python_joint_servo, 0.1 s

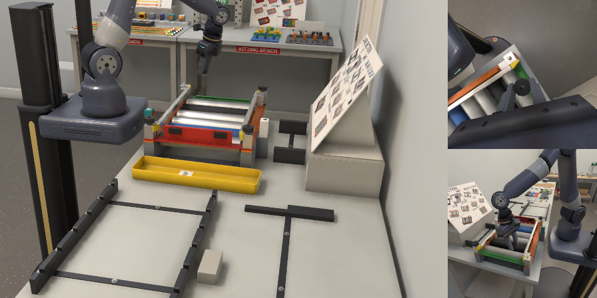R joints -39 30 91 14 68 -130, 336 290 188, -25 8 -97, 29 96 0, 31. Torso joints 570. Base. Camera 703 -1429 666, -15 90 -42, 98 17 3
arm.servo_j([-0.686, 0.525, 1.594, 0.239, 1.179, -2.267])
arm.gripper.move(0.031)
torso.move(0.570)
base.move(0.000, 0.000, 0.000)

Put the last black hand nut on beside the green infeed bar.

arm.servo_j([-0.792, 0.491, 1.673, 0.199, 1.176, -2.470])
arm.gripper.move(0.000)
